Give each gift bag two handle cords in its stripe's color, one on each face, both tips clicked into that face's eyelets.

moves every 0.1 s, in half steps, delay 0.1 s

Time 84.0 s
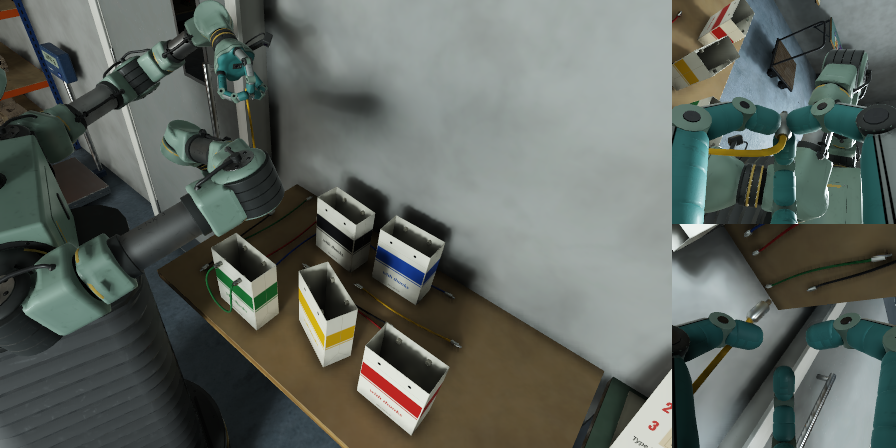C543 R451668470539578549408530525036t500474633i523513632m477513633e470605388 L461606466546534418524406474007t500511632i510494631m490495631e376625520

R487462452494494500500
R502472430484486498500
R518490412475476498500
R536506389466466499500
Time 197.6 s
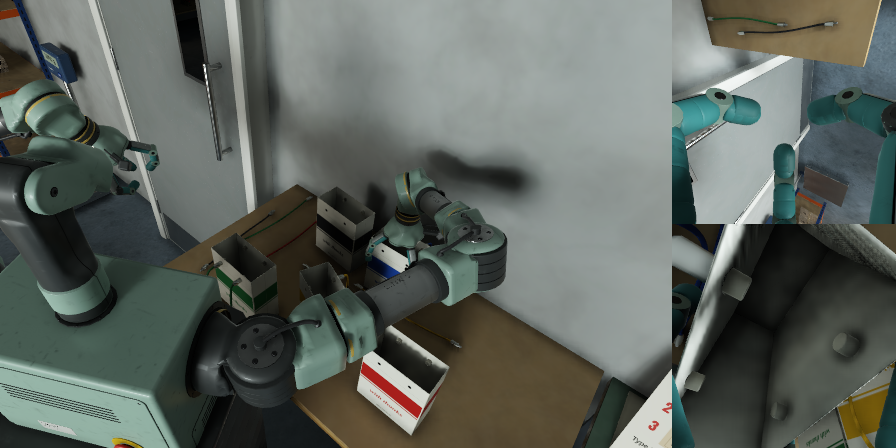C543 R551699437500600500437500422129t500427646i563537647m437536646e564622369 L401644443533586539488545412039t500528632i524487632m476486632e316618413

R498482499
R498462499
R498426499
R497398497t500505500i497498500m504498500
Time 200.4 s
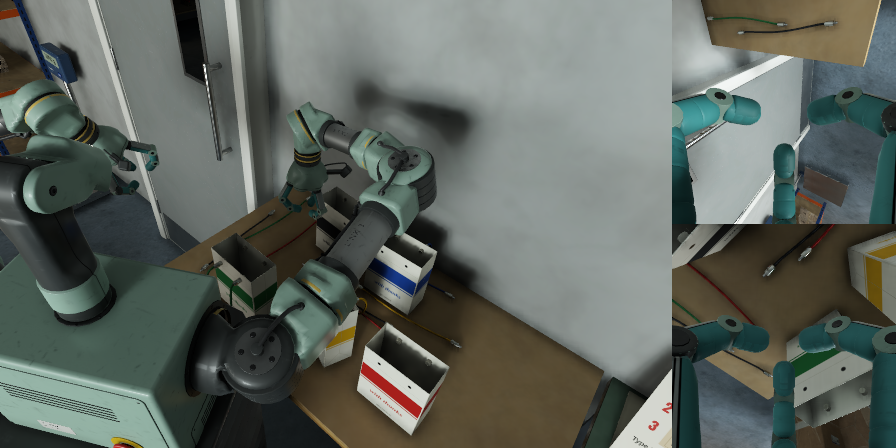C543 R491672451501600500462500407026t500479633i518511633m482510633e536605396 L401644443533586539488545412039t500528632i524487632m476486632e316618413

R428512512502490501500
R430530513502490501500
R429562515502488501500
R429592515500488500500
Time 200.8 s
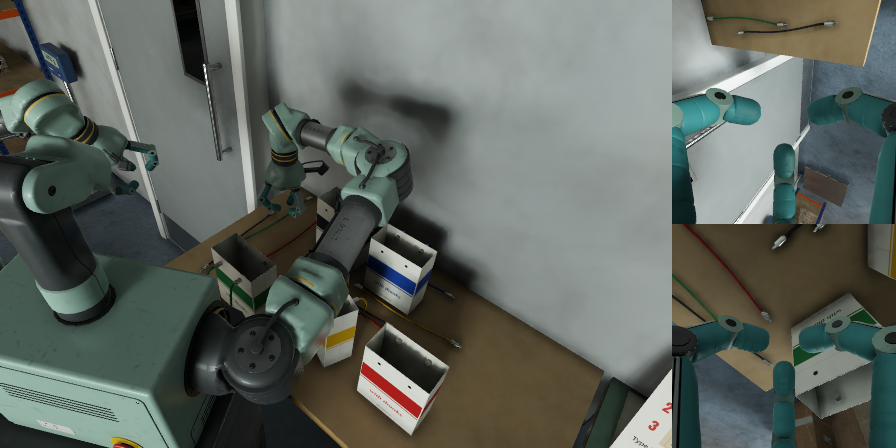C543 R478675454501600500468501405026t500479633i518511633m482510633e527606402 L401644443534586539488545412039t500528632i524487632m476486632e316618413

R429620515500488500500
R429636515500490500500
R430642513501490503500
R433640512502490501500
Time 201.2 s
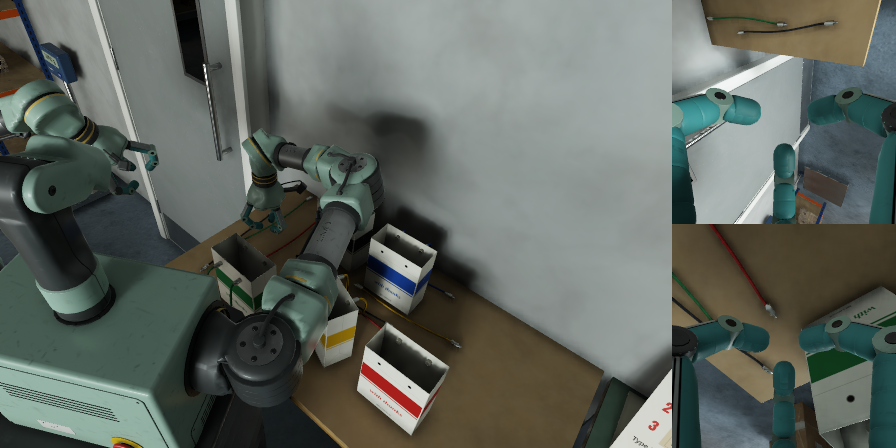C543 R465696457501600500474500403026t500479633i518511633m482510633e517618409 L401644443534586539488545412039t500528632i524487632m476486632e316618413

R444618510502492501500
R456592508502494501500
R473556504
R485530500
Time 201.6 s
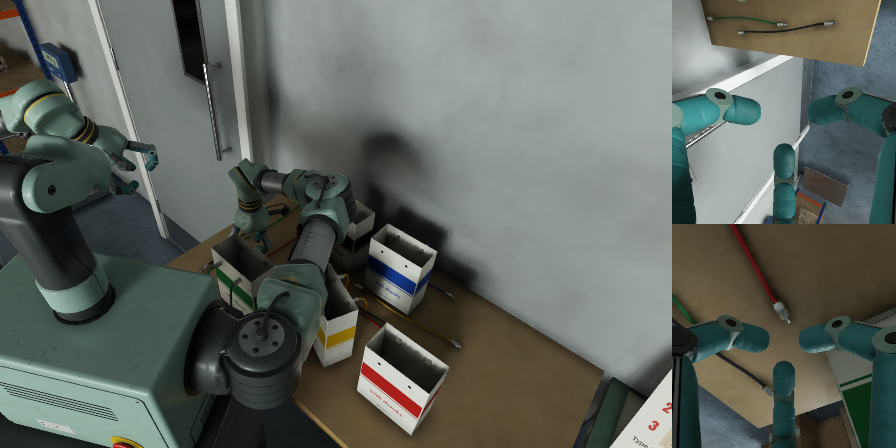C543 R455716459500600500479500402026t500479633i518511633m482510633e506634413 L401644443534586539488545412039t500528632i524487632m476486632e316618413

R496510499 L503496497
hold
hold
hold
hold
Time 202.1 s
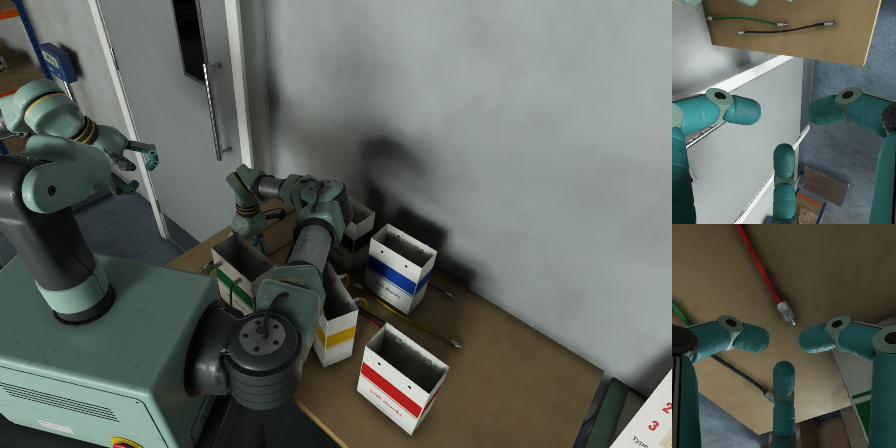C543 R454719459500600500479500402026t500479633i518511633m482510633e504637414 L401644443534586539488545412039t500528632i524487632m476486632e317618413

hold
R504496495
hold
hold
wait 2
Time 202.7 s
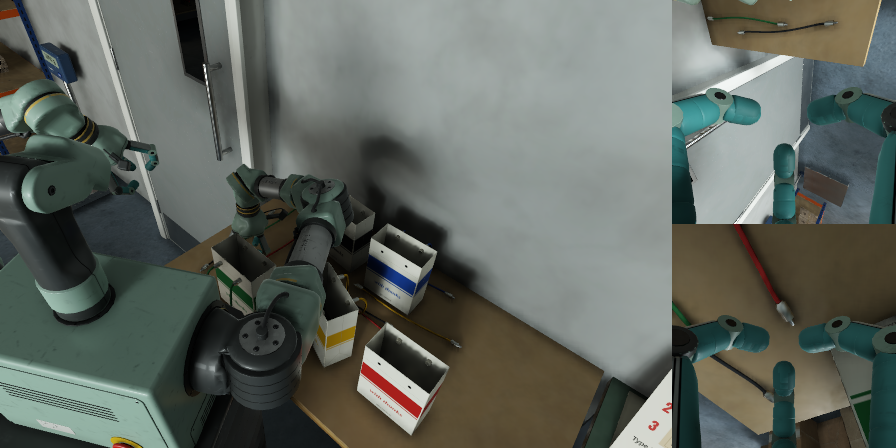C543 R454719459500600500479500402026t500479633i518511633m482510633e504637414 L401644443534586539488545412039t500528632i524487632m476486632e317618413

R503506497500498500500
R503518499
R504538500500496500500
R504554501
R504560501500496500500
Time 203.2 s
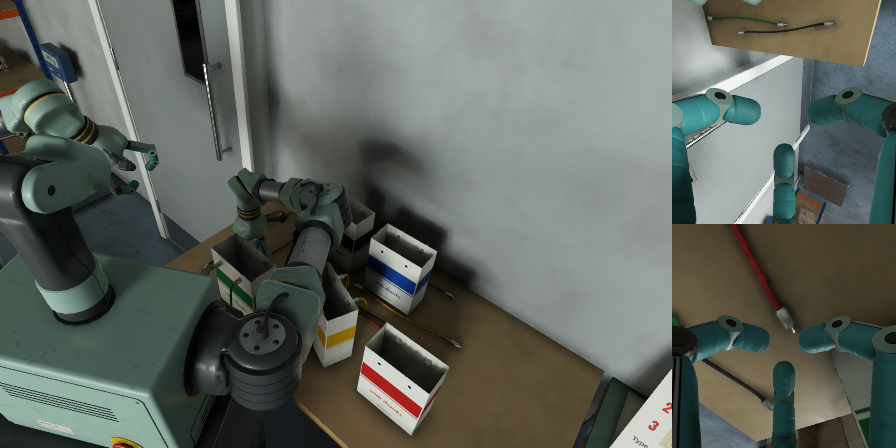C543 R455723460500600500481500402026t500479633i518511633m482510633e503639413 L401644443534586539488545412039t500528632i524487632m476486632e317618413

R504558501t500504500i496498500m504498500
R502542501t500505500m505497500
R503530497i496497500
R501516496t500504500i496497500m505497500
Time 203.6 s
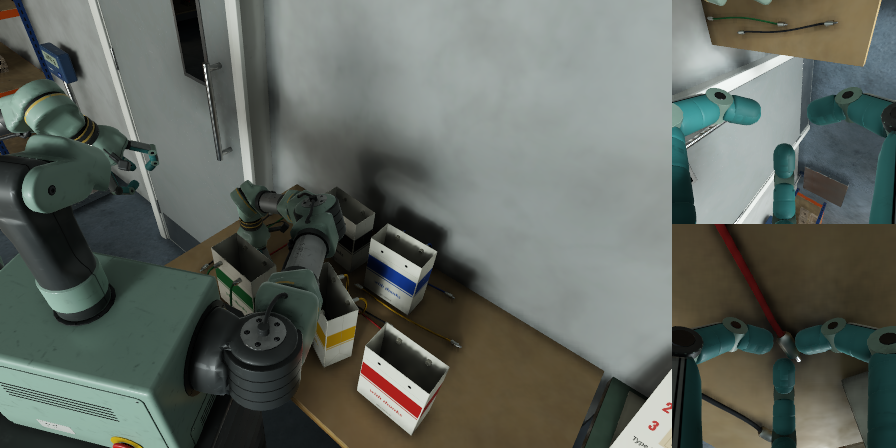C543 R455733460500600500482500402018t500483633i515509633m485508633e501646413 L401644443534586539488545412039t500528632i524487632m476486632e317618413

Rt500504500i496497500m505497500
Rt500504500i500501500m500500499
Rt500501499i497499499m503499499
Rt500503497i494497496m506497496
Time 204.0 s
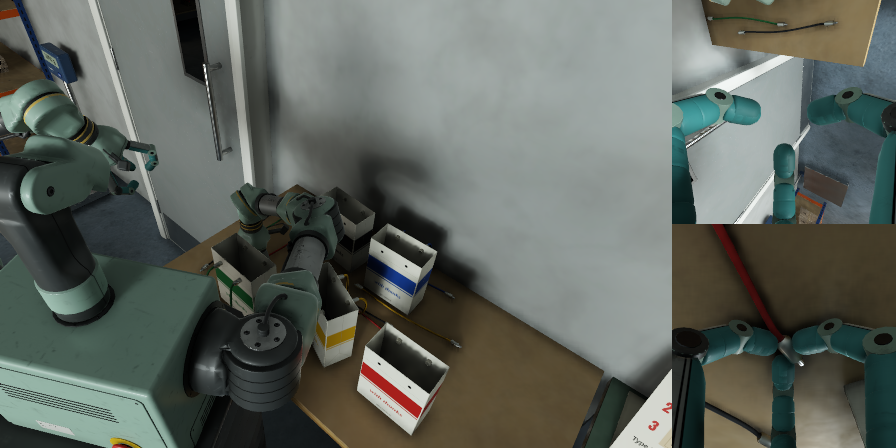C543 R455734460500600500482500402014t500486633i514508633m487507633e500647413 L401644443534586539488545412039t500528632i524487632m476486632e317618413

Rt500505497i491494495m509496495
Rt500505497i491494495m508496495
R501498496
R501492496
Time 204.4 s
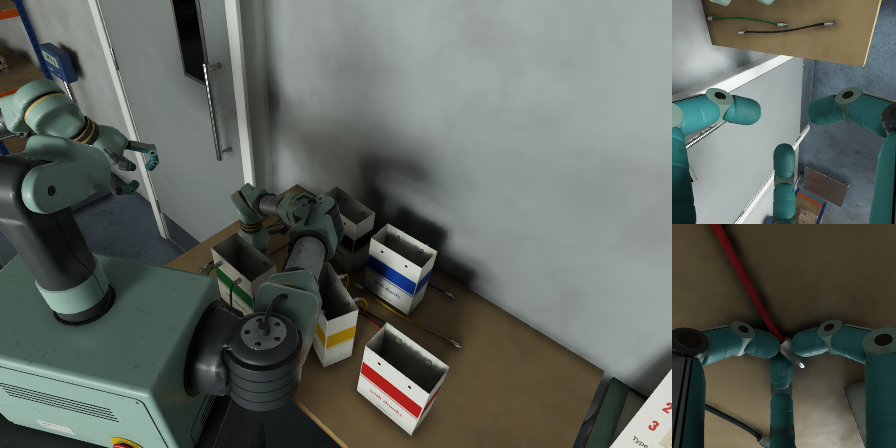C543 R455734460500600500482500402009t500488632i513508632m490503631e500647413 L401644443534586539488545412039t500528632i524487632m476486632e317618413

R501482496
R503458499502500501500
R506430502
R510400506504500500500
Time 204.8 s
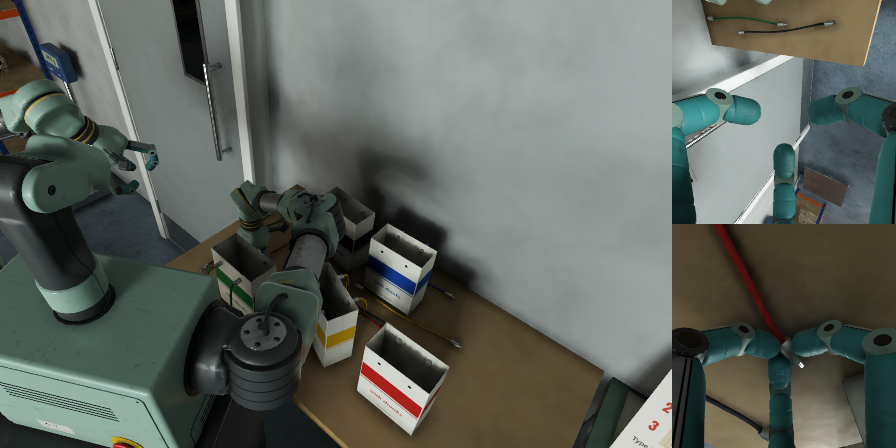C543 R455731460500600500482500402009t500488632i513508633m490502631e501646413 L401644444534586539488545412039t500528632i524487632m476486632e317618413

R515380510506500500500
R521368517511500500500
R527366524511500500500
R535370531515500500500
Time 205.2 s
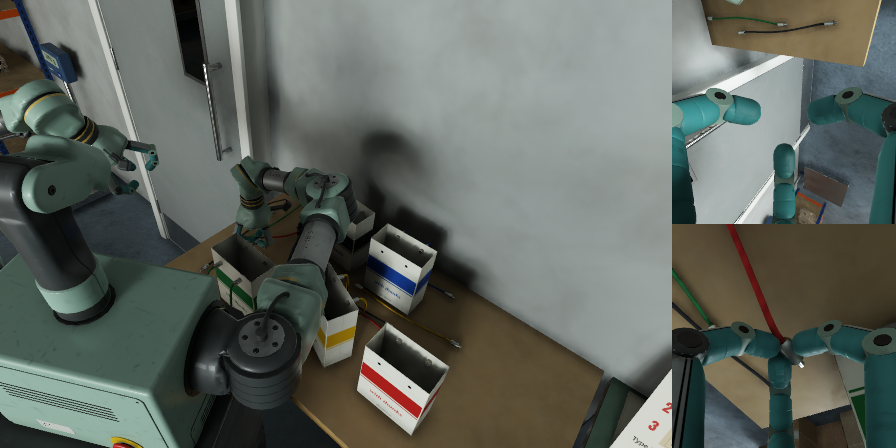C543 R458711463500600505482505402009t500488632i513508633m490502631e506633413 L401644443534586539488545412039t500528632i524487632m476486632e317618413

R542376541518500499500
R552386549522500498500
R560394559524500499500
R570408567529500499500
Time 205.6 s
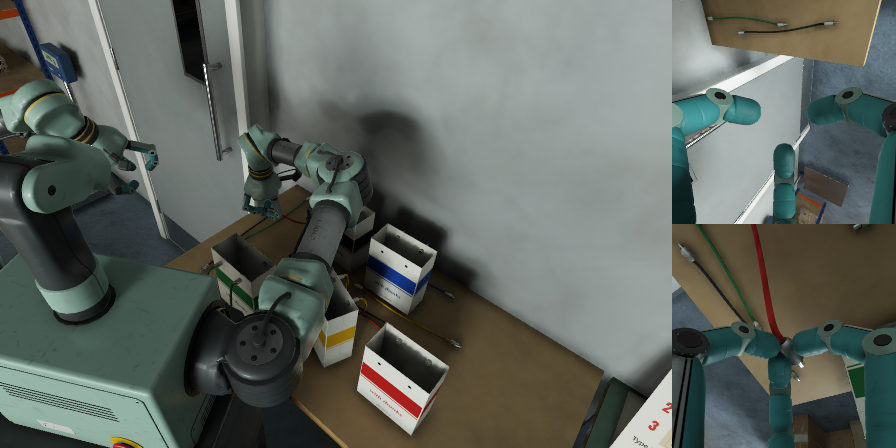C543 R465690471501599516482516403009t500488632i513508633m490502631e512619411 L401644443534586539488545412039t500528632i524487632m476486632e316618413

R575420576532500500500
R581438582535500499500
R585448584537500500500
R577450576537500500500
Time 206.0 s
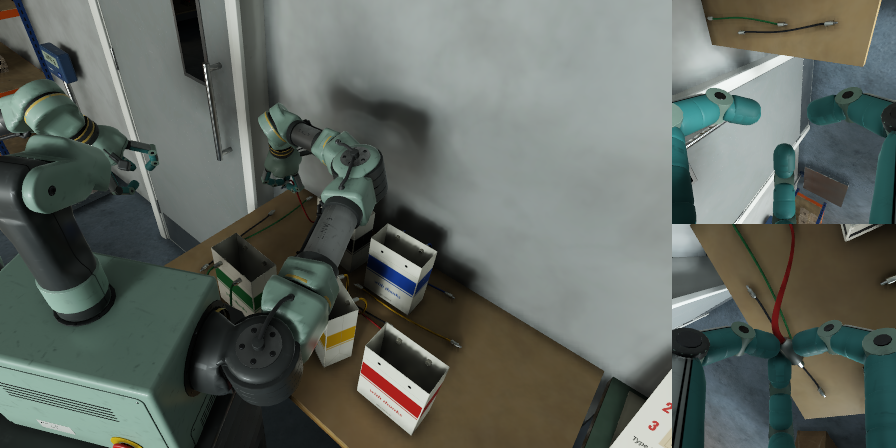C543 R478677485501594534482534407009t500488631i513508633m490502630e518613408 L401644443534586539488545412039t500528632i524487632m476486632e316618413

R565442563535500499500
R543424539529500499500
R521404517523500501500
R499388493516498504500
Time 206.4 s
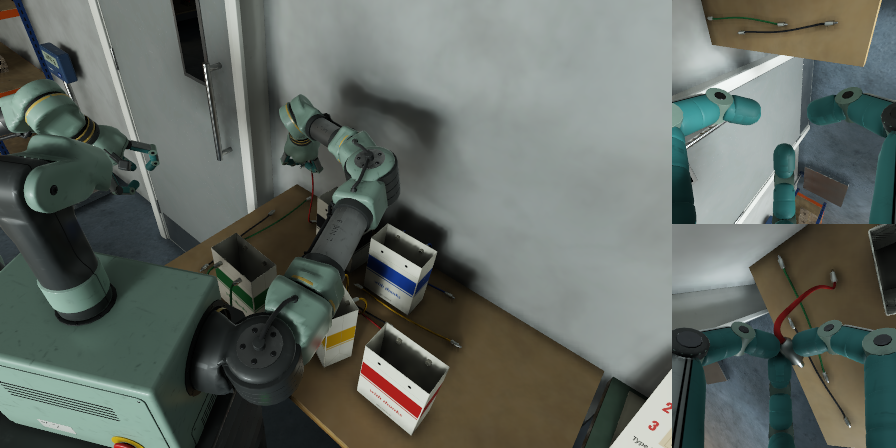C543 R488666497502586551483551416009t500488631i513508633m490502630e523612406 L401644444534586539488545412039t500528632i524487632m476486632e316618413

R484382476510498508500
R472378463504496510500
R463376453501496513500
R455376441497494518500
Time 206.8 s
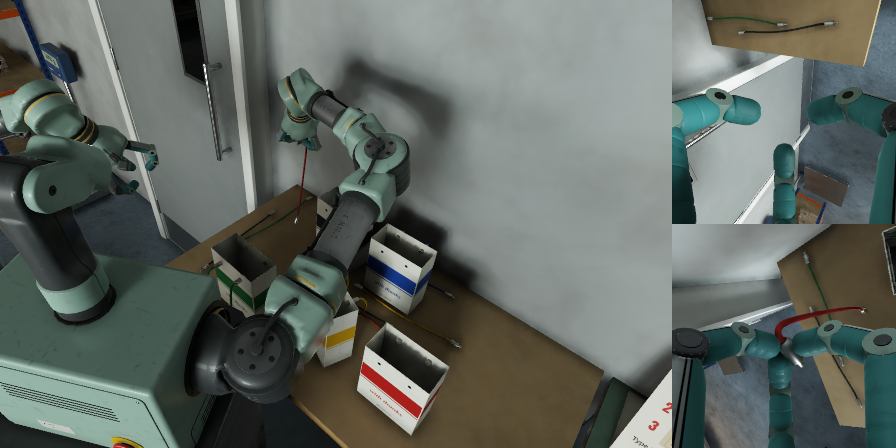C543 R485646493497583556481555418009t500488631i513508633m490502630e526603401 L401644443534586539488545412039t500528632i524487632m476486632e316618413

R446376431491494522500
R437376421488492525500 L503498497
R429378413484490528500 L508500497
R421378406481488531500 L520504499501504503500
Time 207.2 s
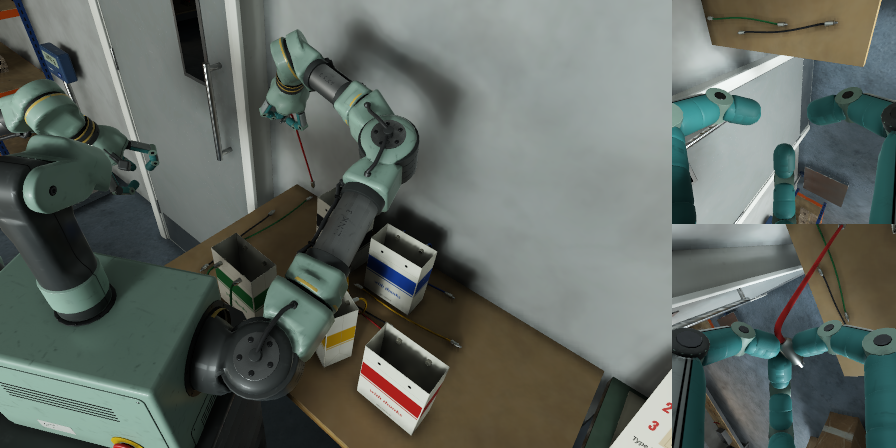C543 R475625482484584552478548415009t500488631i513508633m490502630e527592397 L401644443534586539488545412039t500528632i524487632m476486632e316618413

R417384402478488534500 L539510500502506505500
R420400403476488533500 L563518504505512509500
R426422410477490532500 L586526506507514509500
R437450421476490527500 L601532511509518510500
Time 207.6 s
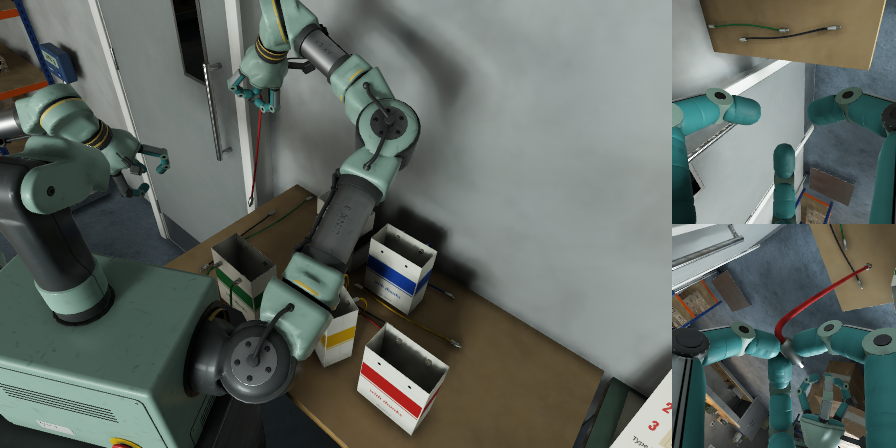C543 R460606465465585540476533409009t500488631i513508633m490502630e524583393 L408647444533586539482546413039t500528632i524487632m476486632e321618417

R444470430478490523500 L608534511509518510500
R453488440479490520500 L610534510508520512500
R460494449483492517500 L608534509508520512500
R469498459486494514500 L600532508508518512500
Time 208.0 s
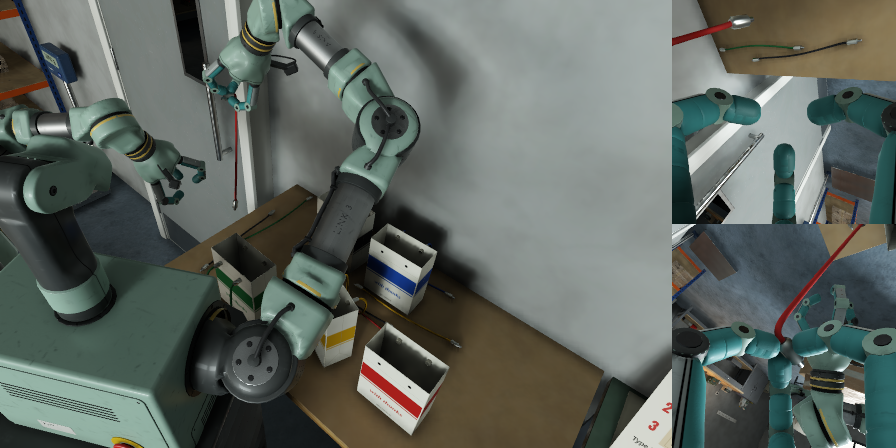C543 R450601454451583526478517404009t500488631i513508633m490502630e523582393 L426653446531587539470548418039t500528632i524487632m476486632e338617428

R478498470489496511500 L590528506507516509500e594512534
R487498480 L568522503506512507500
R492498488497498503500 L547514502505508504500
L523506501
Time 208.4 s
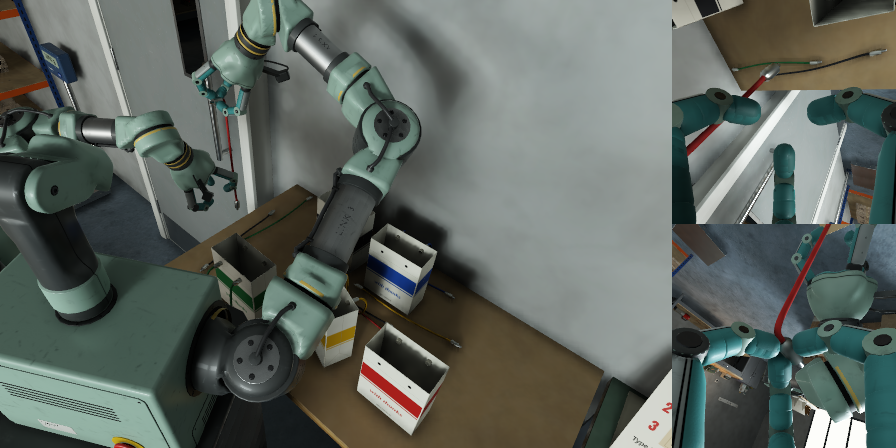C543 R446601449446582520479510403009t500488631i513508633m490502630e524584394 L441658448529587540460549423039t500528632i524487632m476486632e354618434

L509500499502502501500
L501498498
hold
hold
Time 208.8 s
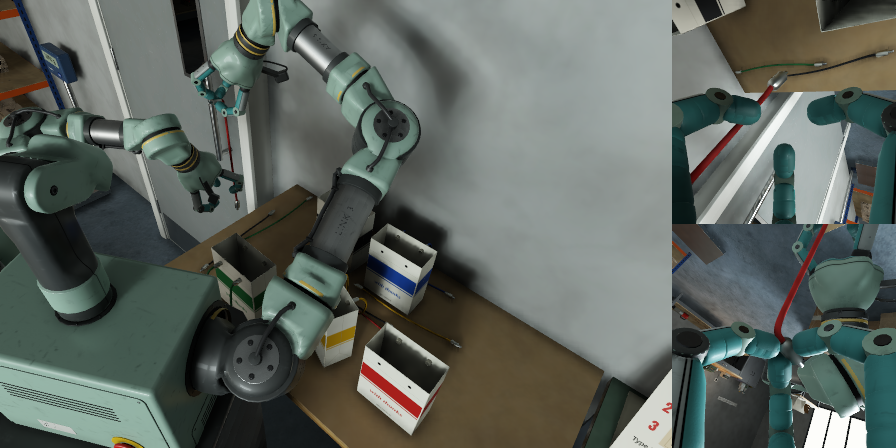C543 R446601449446582519480510403009t500488631i513508633m490502630e524584394 L443659448529587540458550424039t500528632i524487632m476486632e358618435

hold
hold
R500498496
hold
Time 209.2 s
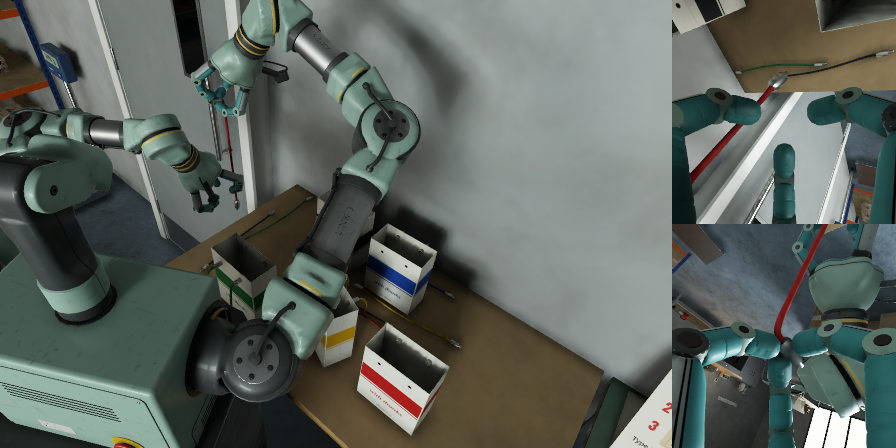C543 R446601449446582519480510403009t500488631i513508633m490502630e524584394 L443659448529587540458550424039t500528632i524487632m476486632e358618435

hold
R499498497
hold
hold
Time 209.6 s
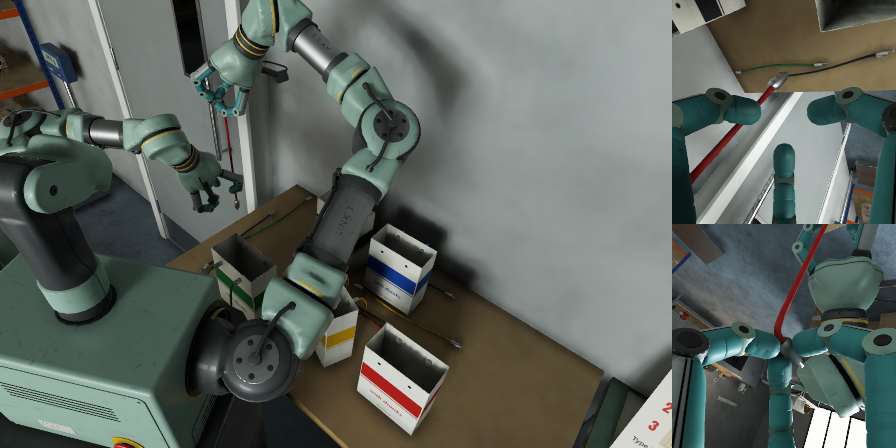C543 R446601449446582519480510403009t500488631i513508633m490502630e524584394 L443659448529587540458550424039t500528632i524487632m476486632e357618435

hold
hold
R500498496
hold
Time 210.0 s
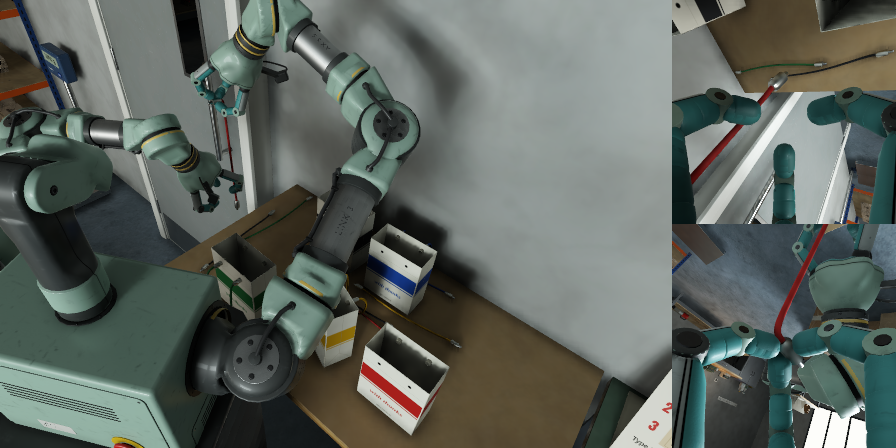C543 R445601449446582519480510403009t500488631i513508633m490502630e524584394 L443659448529587540458550424039t500528632i524487632m476486632e357618435

hold
hold
L503502499
L508508501t500494500i497502500m503502500
L515522506501498503500i496502500m504502500
